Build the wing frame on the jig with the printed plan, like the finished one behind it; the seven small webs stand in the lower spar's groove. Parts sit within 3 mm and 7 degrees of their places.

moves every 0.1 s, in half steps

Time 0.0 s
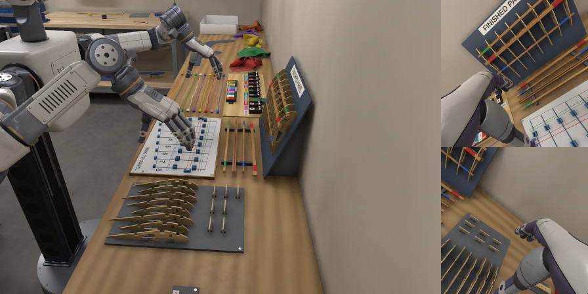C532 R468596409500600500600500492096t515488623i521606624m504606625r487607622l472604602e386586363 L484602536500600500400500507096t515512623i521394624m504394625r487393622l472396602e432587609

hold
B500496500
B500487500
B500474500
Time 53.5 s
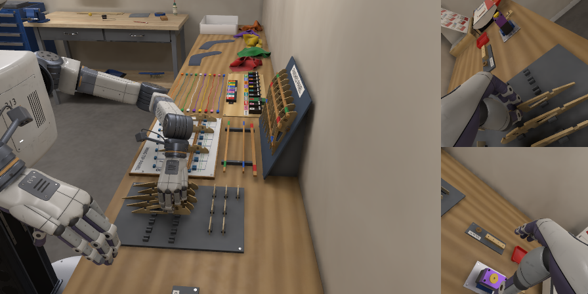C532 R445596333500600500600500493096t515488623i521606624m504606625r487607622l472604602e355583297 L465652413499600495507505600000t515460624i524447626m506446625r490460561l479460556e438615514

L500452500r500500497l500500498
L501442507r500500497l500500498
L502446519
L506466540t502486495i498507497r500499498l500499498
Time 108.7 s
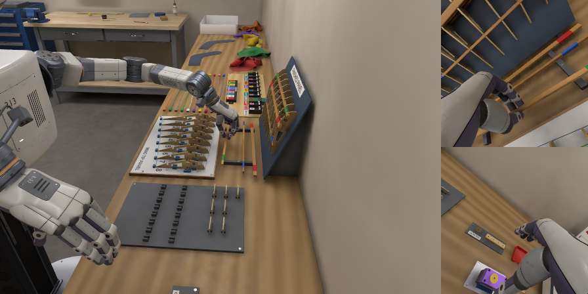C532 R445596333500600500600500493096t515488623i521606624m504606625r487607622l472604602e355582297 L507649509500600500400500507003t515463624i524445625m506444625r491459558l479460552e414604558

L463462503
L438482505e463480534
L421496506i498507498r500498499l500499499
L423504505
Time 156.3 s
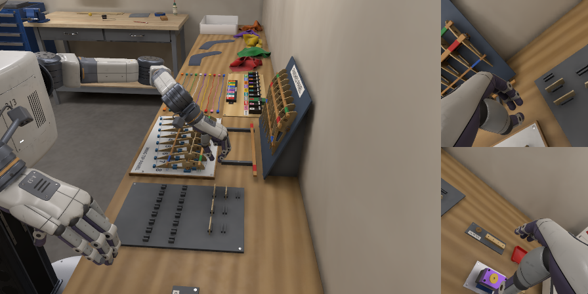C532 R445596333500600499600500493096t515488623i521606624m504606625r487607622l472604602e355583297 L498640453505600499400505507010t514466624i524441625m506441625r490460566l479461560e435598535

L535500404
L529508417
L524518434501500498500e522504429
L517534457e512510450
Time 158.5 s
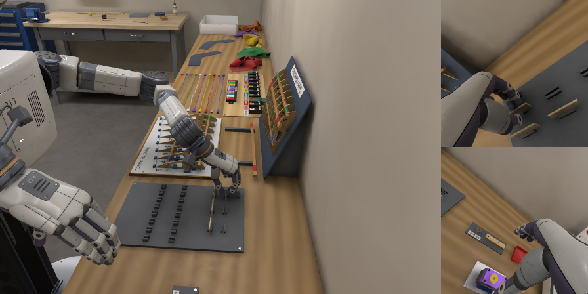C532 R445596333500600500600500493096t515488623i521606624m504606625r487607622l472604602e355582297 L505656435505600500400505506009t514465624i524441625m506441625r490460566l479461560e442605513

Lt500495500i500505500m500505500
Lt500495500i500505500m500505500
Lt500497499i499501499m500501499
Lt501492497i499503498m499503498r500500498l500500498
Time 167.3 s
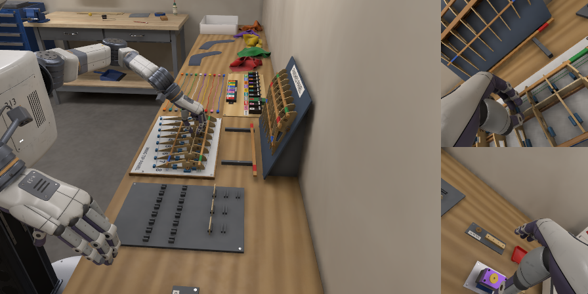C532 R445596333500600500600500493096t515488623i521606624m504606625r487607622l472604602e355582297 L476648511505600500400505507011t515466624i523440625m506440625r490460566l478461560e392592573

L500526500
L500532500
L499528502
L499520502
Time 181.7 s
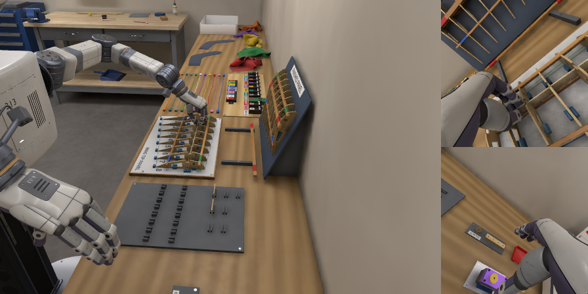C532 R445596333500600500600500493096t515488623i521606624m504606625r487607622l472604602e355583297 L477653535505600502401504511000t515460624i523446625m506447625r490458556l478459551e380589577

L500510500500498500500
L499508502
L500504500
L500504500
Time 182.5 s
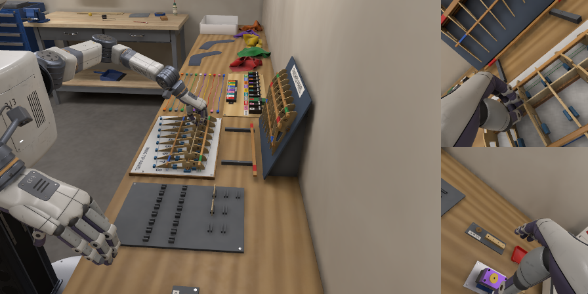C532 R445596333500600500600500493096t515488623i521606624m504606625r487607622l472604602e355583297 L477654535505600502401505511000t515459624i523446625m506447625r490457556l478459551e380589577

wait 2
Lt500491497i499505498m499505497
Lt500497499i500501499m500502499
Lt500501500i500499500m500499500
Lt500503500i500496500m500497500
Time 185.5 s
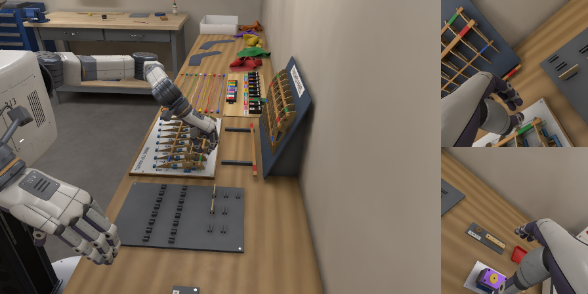C532 R445596333500600499600500493096t515488623i521606624m504606625r487607622l472604602e355583297 L488640464505600501400505508010t515465624i524441625m506441625r490460566l479461560e430597544

L516500393498498499500
L514500392
L514500392e541502400
L516500393e535496399
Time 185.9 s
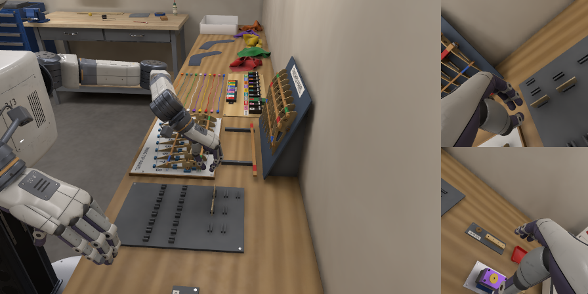C532 R445596333500600499600500493096t515488623i521606624m504606625r487607622l472604602e355582297 L491641441505600500400505507010t515465624i524441625m506441625r490460566l479461560e440598523

L514500397e528498401
L511508408498498499500e518506413
L509516427e510508430
L506534454
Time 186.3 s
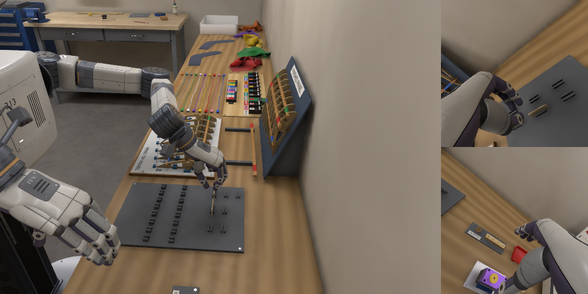C532 R445596333500600500600500493096t515488623i521606624m504606625r487607622l472604602e355583297 L494642421505600500400505506010t515465624i524441625m506441625r490460566l479461560e445599504

L505546476
L502542492
L501528498
hold
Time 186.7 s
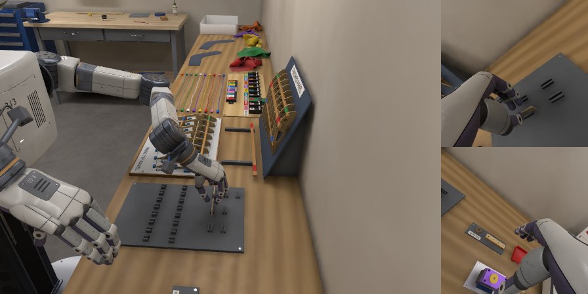C532 R445596333500600499600500493096t515488623i521606624m504606625r487607622l472604602e355583297 L495650418505600499400505506010t515465624i524441625m506441625r490460566l479461560e444603501

hold
hold
L499500502
hold
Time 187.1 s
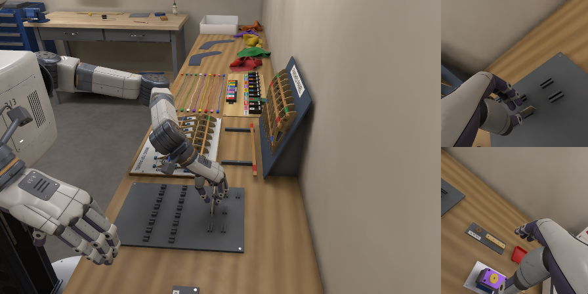C532 R445596333500600500600500493096t515488623i521606624m504606625r487607622l472604602e355583297 L495651418505600499400505506010t515465624i524441625m506441625r490460566l479461560e444603501

L500506500
L503510499
L501518498
L500522500
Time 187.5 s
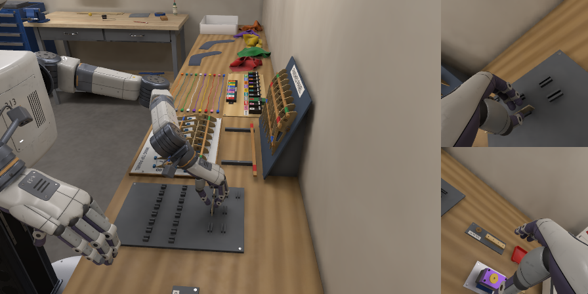C532 R445596333500600500600500493096t515488623i521606624m504606625r487607622l472604602e355583297 L495653418505600499400505506010t515465624i524441625m506441625r490460566l479461560e444604501

L500520500
L500514500
hold
hold
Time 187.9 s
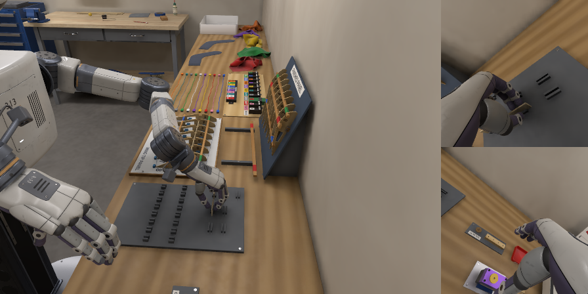C532 R445596333500600500600500493096t515488623i521606624m504606625r487607622l472604602e355583297 L495656418505600499400505506010t515465624i524441625m506441625r490460566l479461560e443606501

Li500501500m500501500
Lt500496500i500504500m500505500
hold
Li500505500m500505500
Lt500497500i500505500m500505500
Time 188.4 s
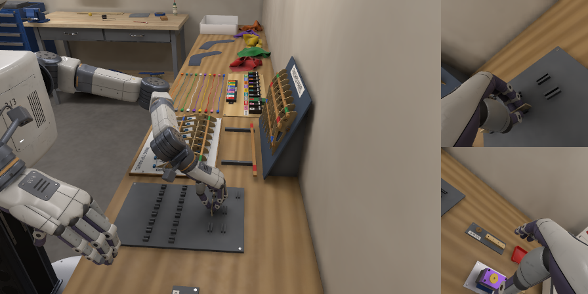C532 R445596333500600500600500493096t515488623i521606624m504606625r487607622l472604602e355583297 L495656418505600499400505506002t515462624i524445625m506445626r490460566l479461560e443606500

Lt500497500i500505500m500501500
Lt501497499i500501499m500502499r500500499
Lt501491497i499503498m500504497r500500497l500500498
Lt502486495i498505497m500507496l501500497
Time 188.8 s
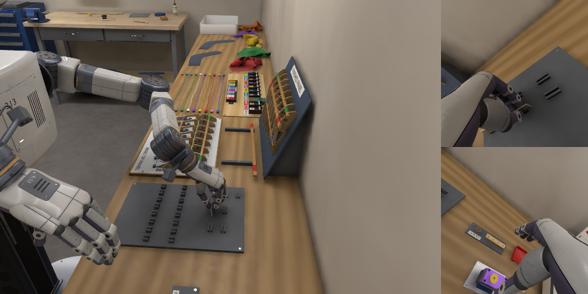C532 R445596333500600500600500493096t515488623i521606624m504606625r487607622l472604602e355583297 L495656418505600499400505506000t515461624i524446625m506447626r490460565l479461559e443606501

Lr500500497
Li498506498m499507497r500500497l501499497
L500498500r500500497
L500496500r500500497l500500498
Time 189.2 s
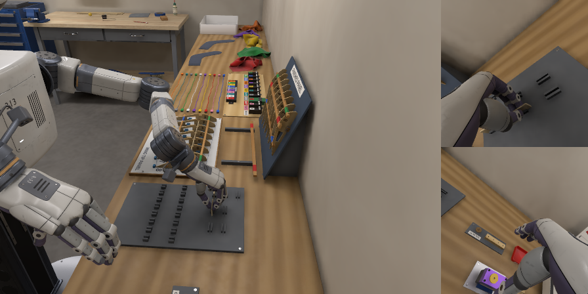C532 R445596333500600500600500493096t515488623i521606624m504606625r487607622l472604602e355583297 L495656418505600499400505506000t515460624i523447625m506447625r490460561l479460555e443606501

L500492500r500500497l500500498
L500484500
L500466500r500499498l500499498e505476502
L500446500
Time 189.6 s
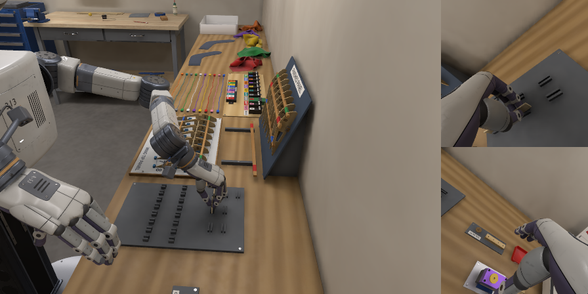C532 R445596333500600500600500493096t515488623i521606624m504606625r487607622l472604602e355583297 L495652418505600499400505506000t515460624i523446625m506447625r491460558l479460553e444604501

L499442511500502500500
L496452527t501488495i499507497r499499498l500499499
L494470552502504501500
L491486577502504501500
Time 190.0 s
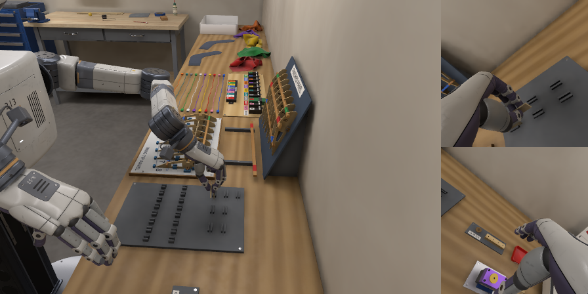C532 R445596333500600500600500493096t515488623i521606624m504606625r487607622l472604602e355583297 L494642424506600500400506508000t515460624i523447625m506447625r490459556l478459552e444599507

L489498596499506502500i499506498r500498499l500500499e479494598
L487502606499508502500
L486500612500510500500
L486500612500510500500
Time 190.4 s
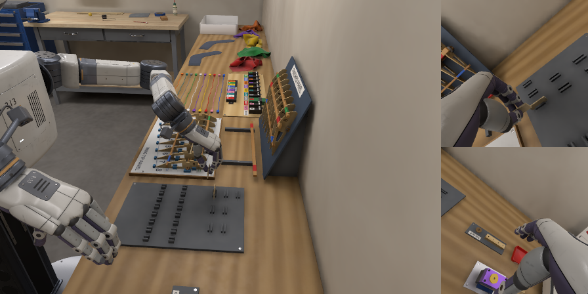C532 R445596333500600500600500493096t515488623i521606624m504606625r487607622l472604602e355582297 L491642446505600499401505514000t515460623i524447625m506447625r490457556l478458551e438599529

L486500612500510500500e444490604
L487500611500510500500e437486599
L487500611500510500500e433484590
L486500612502510501500
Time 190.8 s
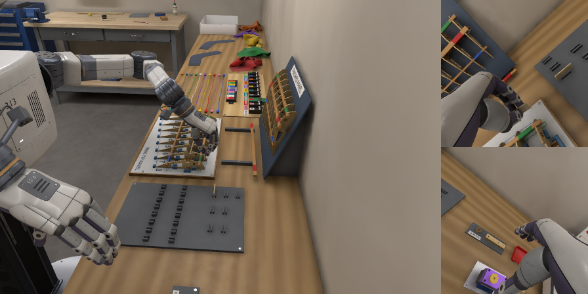C532 R445596333500600500600500493096t515488623i521606624m504606625r487607622l472604602e355582297 L488641469506600499402506521000t515460623i524447625m506447625r490457556l478459551e424596551

L486500612501510503500
L486500612499508502500
L487500611500508500500
L486500612500510500500
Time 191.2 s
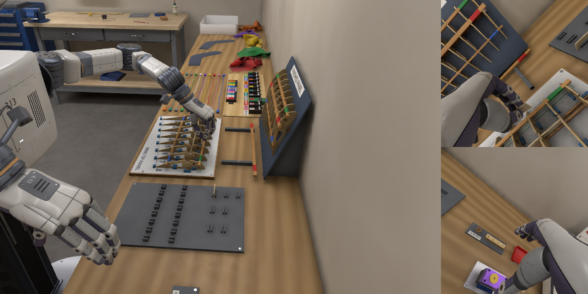C532 R445596333500600500600500493096t515488623i521606624m504606625r487607622l472604602e355582297 L485641493505600499404505527000t515460623i524447625m506447625r490457556l478459551e407593566

L486498612500510500500
L486498612500510500500
L487500611500510500500
L489500611500510500500
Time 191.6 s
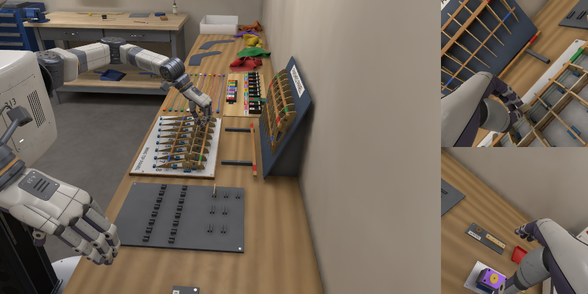C532 R445596333500600500600500493096t515488623i521606624m504606625r487607622l472604602e355582297 L482641517505600498406505535000t515460623i524447625m506447625r490457556l478459551e390590575

L488500613500508500500
L487500611500508500500
L486502597502506501500
L489506581502504501500
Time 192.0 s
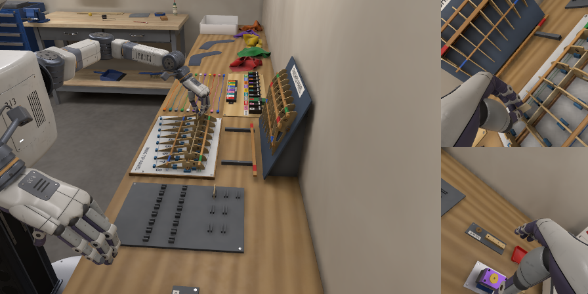C532 R445596333500600500600500493096t515488623i521606624m504606625r487607622l472604602e355582297 L479641540505600498408505540000t515460623i524447625m506447625r490457556l478459551e378587578

L495510555
L497518530
L499516511
L498508504500500500500
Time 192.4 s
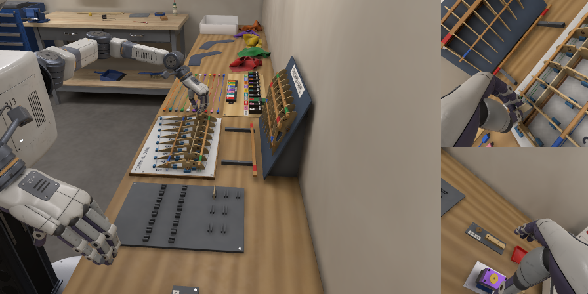C532 R445596333500600500600500493096t515488623i521606624m504606625r487607622l472604602e355582297 L478644548505600498409505540000t515460623i524447625m506447625r490457556l478459551e376586578

hold
L500500500
hold
L501502498499502497500
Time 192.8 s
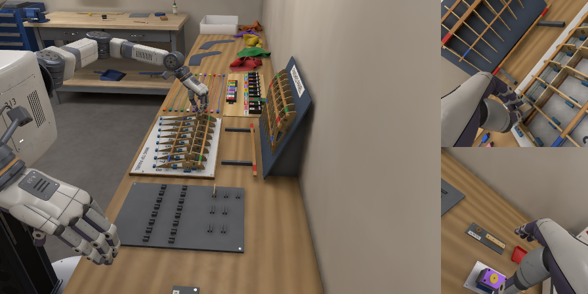C532 R445596333500600500600500493096t515488623i521606624m504606625r487607622l472604602e355582297 L478644548505600498409505541000t515460623i524447625m506447625r490457556l478459551e376586578

L502504496496506494500
L501508498496506494500
L500510500
L500510500
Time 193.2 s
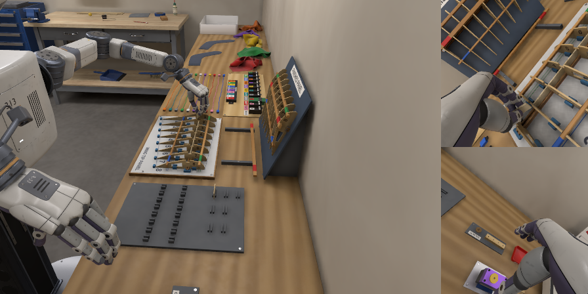C532 R445596333500600500600500493096t515488623i521606624m504606625r487607622l472604602e355582297 L478646548508600496410509543000t515460623i524447625m506447625r490457556l478459551e375586578

L501510498
L501510498
L500510500
L499510502500496500500
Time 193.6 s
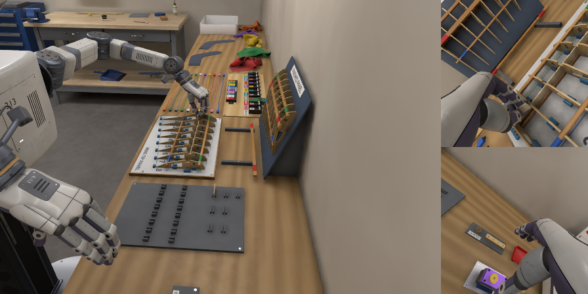C532 R445596333500600500600500493096t515488623i521606624m504606625r487607622l472604602e355582297 L479648548508600496410509543000t515460623i524447625m506447625r490457556l478459551e375587578

L500510500500488500500
L500510500500478500500
L498510499500470500500
L498510499500466500500
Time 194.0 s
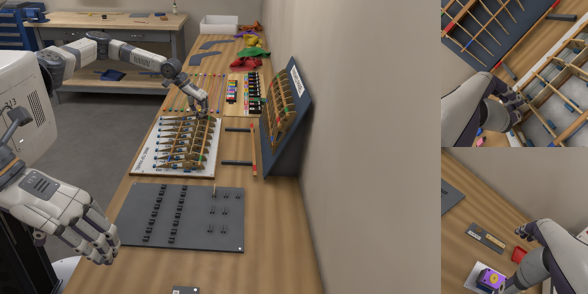C532 R445596333500600500600500493096t515488623i521606624m504606625r487607622l472604602e355582297 L478650548509600497404509527000t515460623i524447625m506447625r490457556l478459551e374586579

L500510500500468500500
L501512503500472500500
L500512500500482500500
L500512500500492500500
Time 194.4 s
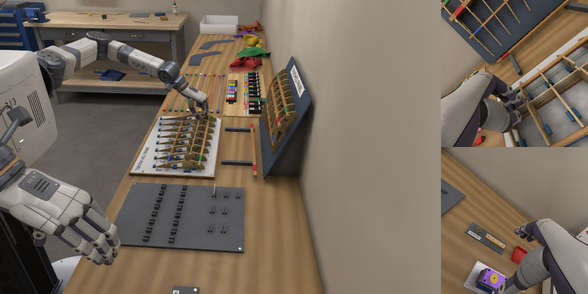C532 R445596333500600500600500493096t515488623i521606624m504606625r487607622l472604602e355582297 L478653548509600499401509510000t515460623i524447625m506447625r490457556l478459551e374587579

L500510500
L500508500
hold
L500502500
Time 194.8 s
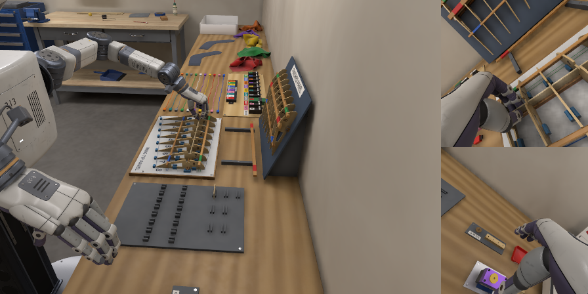C532 R445596333500600500600500493096t515488623i521606624m504606625r487607622l472604602e355582297 L478654548509600499401509510000t515460623i524447625m506447625r490457556l478459551e375587578

Lt500489496
hold
Lt500492497i499504498m500505497
Lt500498499i500501499m500501499
Lt500501500i500499500m500499500
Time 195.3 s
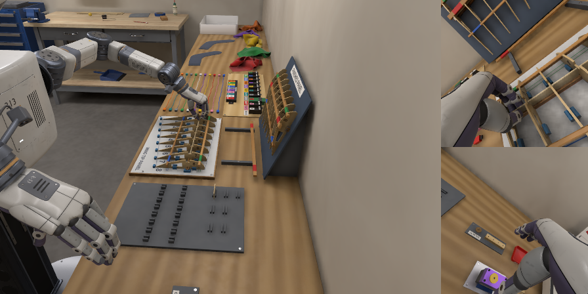C532 R445596333500600500600500493096t515488623i521606624m504606625r487607622l472604602e355582297 L478654548509600499401509510000t515461623i524446625m506447625r490457556l478459551e375587578

Lt500503500i500496500m500496500
Lt500503500
hold
L500498500i500497500m500497500r500502504l500501503
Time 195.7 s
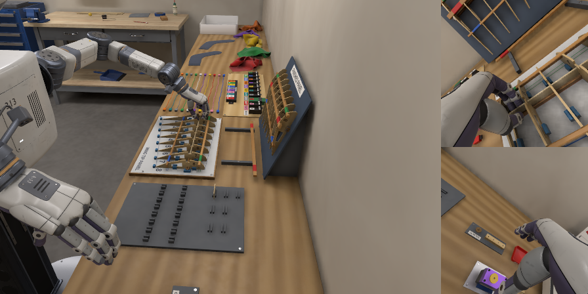C532 R445596333500600500600500493096t515488623i521606624m504606625r487607622l472604602e355583297 L478654548509600499401509510006t514464624i524443625m506443625r490457556l478459551e375587578

L500488500
L500474500r500502507l501502506
L501452498t501501501l501501503
L502440490r500500504l500500503
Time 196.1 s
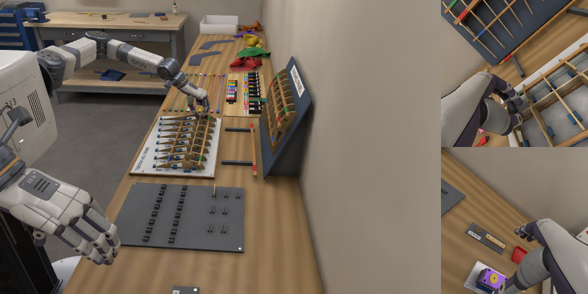C532 R445596333500600500600500493096t515488623i521606624m504606625r487607622l472604602e355583297 L479647548509600499401509510009t515465624i524441625m506441625r490459563l478461556e374586579

L505444474r500500502l500500502
L507462451499498502500r500500502
L512482422l501500502
L516494402r500500502e558512489
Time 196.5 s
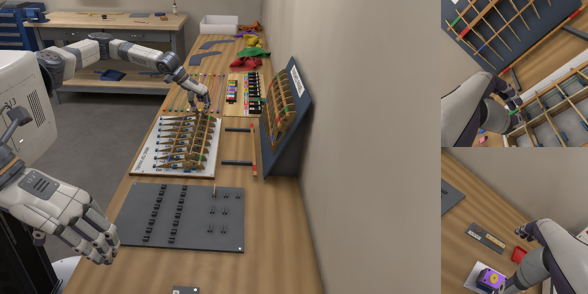C532 R445596333500600499600500493096t515488623i521606624m504606625r487607622l472604602e355583297 L480640535508600499401508509010t515465624i524441625m506441625r490459565l479461559e378587578

L519500392502500501500e570512481
L518500389e577512476
L517502387499498502500e583520468
L518500387e583522463
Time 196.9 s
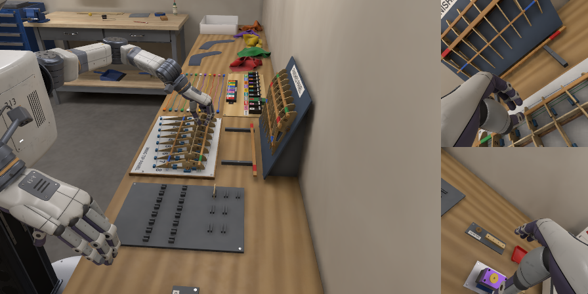C532 R445596333500600499600500493096t515488623i521606624m504606625r487607622l472604602e355582297 L484640511508600499401508508010t515465624i524441625m506441625r490459566l479460559e394590573

L517502387e588522452
L517500387e585518449
L517500387502500501500e587516439
L518500387e587514430
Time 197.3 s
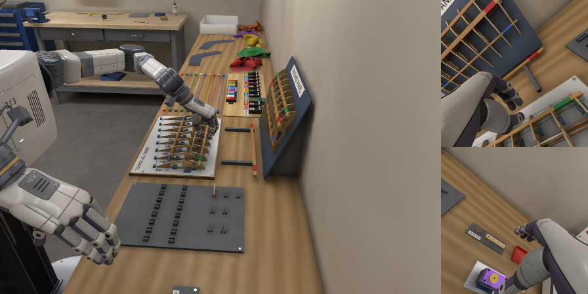C532 R445596333500600499600500493096t515488623i521606624m504606625r487607622l472604602e355582297 L488640487507600500401507508010t515465624i524441625m506441625r490459566l479460559e412594562

L518500389499498502500
L517500387
L517500387
L517500387e567504407
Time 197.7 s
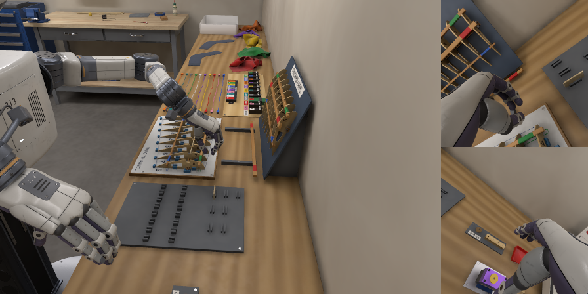C532 R445596333500600499600500493096t515488623i521606624m504606625r487607622l472604602e355582297 L492640463506600499400506507010t515465624i524441625m506441625r490459566l479460559e429597545

L518500389500498500500
L517502391
L514506403
L511514419500500500500
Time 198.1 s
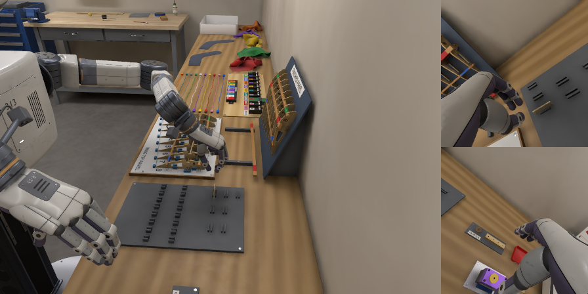C532 R445596333500600499600500493096t515488623i521606624m504606625r487607622l472604602e355583297 L495641441506600499400506506010t515465624i524441625m506441625r490459566l479460559e440598525

L508532449
L504546471500500500500e504518473
L502544490e500516487
L501530498e497510501
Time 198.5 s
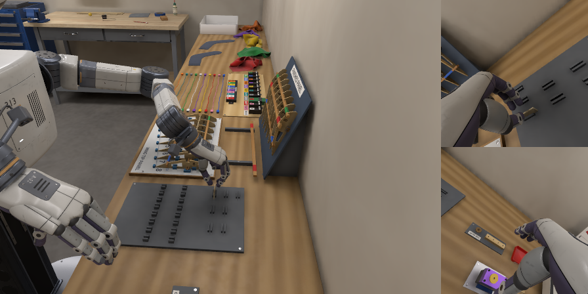C532 R445596333500600500600500493096t515488623i521606624m504606625r487607622l472604602e355582297 L496649436505600500400505506010t515465624i524441625m506441625r490459566l479460559e442602517

L499516502e498506504
Le499502502
hold
hold
L500504500
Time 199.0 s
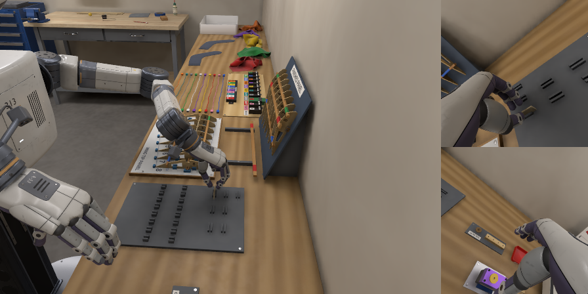C532 R445596333500600500600500493096t515488623i521606624m504606625r487607622l472604602e355582297 L496651436506600499400506506010t515465624i524441625m506441625r490459566l479460559e441603517

L501510498
L501518498
L498522499
L498520499
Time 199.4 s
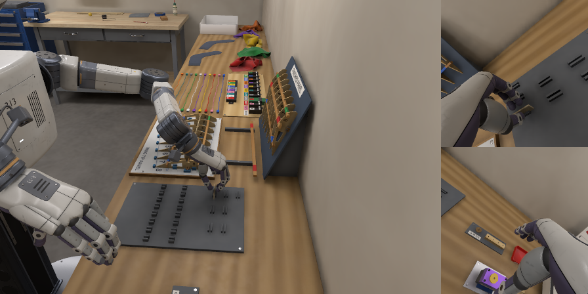C532 R445596333500600500600500493096t515488623i521606624m504606625r487607622l472604602e355582297 L496653435505600500400506506010t515465624i524441625m506441625r490459566l479460559e441605517

L500512500
hold
L500502500
hold
hold
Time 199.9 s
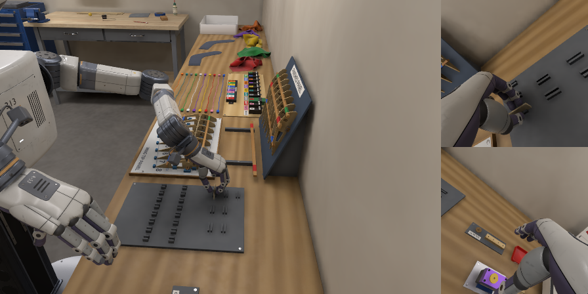C532 R445596333500600500600500493096t515488623i521606624m504606625r487607622l472604602e355582297 L496656435506600499400506506010t515465624i524441625m506441625r490459566l479460559e441605517

Lt500495500i500504500m500504500
L500500500499502502500
Lt500495500i500504500m500505500
L500500500500500500500t500495500i500504500m500505500
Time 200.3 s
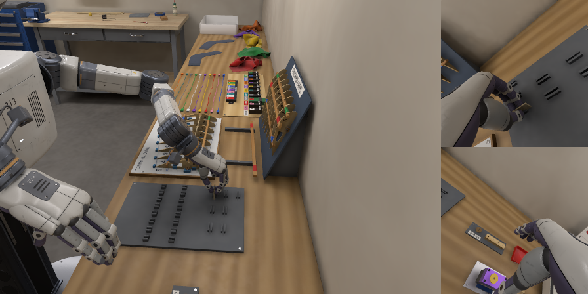C532 R445596333500600500600500493096t515488623i521606624m504606625r487607622l472604602e355582297 L496656435505600499400505507001t515461625i524445625m507445625r490459566l479460559e441605517

L500500500t499500500i500504500m500502500
Lt500497499i500501500
Lt501491497i499502499m499503498r500500499l500500499
Lt501485495i499503498m499505497r500500497l500500497
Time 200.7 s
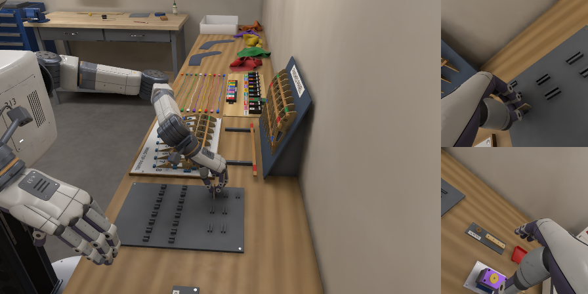C532 R445596333500600500600500493096t515488623i521606624m504606625r487607622l472604602e355582297 L496656435505600499400505507000t515460625i524446625m506446625r490459566l479460559e441605517

Lt501484494i498506497m499507496
Lr500500497
Lr500500497l501499498
L500498500r500500497l501499498
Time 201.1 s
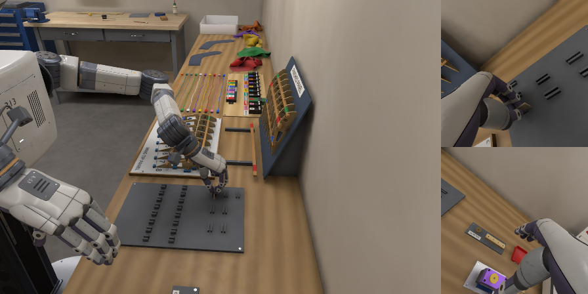C532 R445596333500600500600500493096t515488623i521606624m504606625r487607622l472604602e355582297 L496656435505600499400505507000t515459624i523445625m506446625r490459562l479460555e441605517

L500494500r500500497l501499498
L500488500r500500497l500500498
L500480500
L500460500i499507498r500499497l500500498
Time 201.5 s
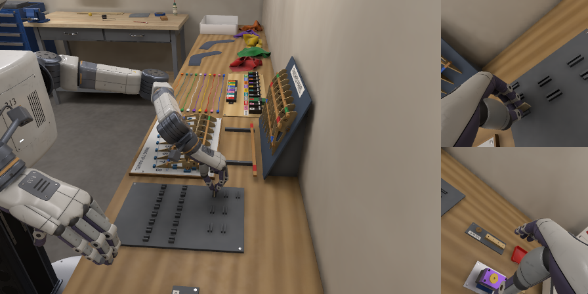C532 R445596333500600500600500493096t515488623i521606624m504606625r487607622l472604602e355582297 L496652435505600499400505507000t515459624i523445625m506446625r490460559l479459553e441604517

L499444502500502500500
L494444513500506500500
L486456526500510500500i499507497r499499499l500499499e495472535
L472474547500514500500
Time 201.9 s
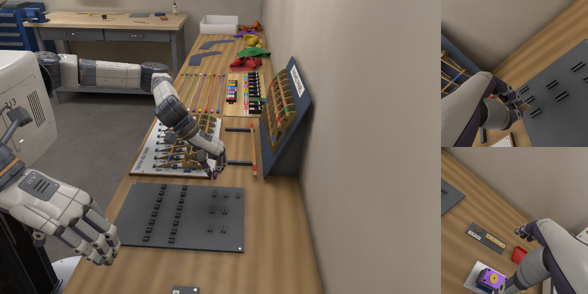C532 R445596333500600500600500493096t515488623i521606624m504606625r487607622l472604602e355583297 L494642439505600499401506512000t515459624i523446625m506446625r490458557l478459551e441599521

L460490568500518500500
L451500583500522500500
L445500591500524500500
L444500593499524502500e430486606
